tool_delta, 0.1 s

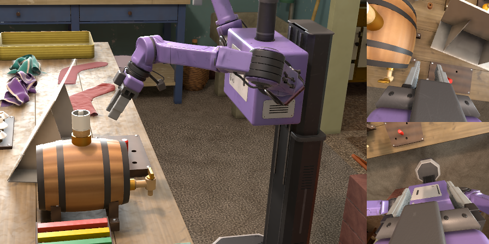R 48 373 1976, 0 100 0, -22 0 97, 94. L -175 642 1630, -49 86 -11, -22 0 98, 40. Camera 874, 2 38 93, 100 -4 0

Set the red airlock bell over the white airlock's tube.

R500500500 L465551520499500500500
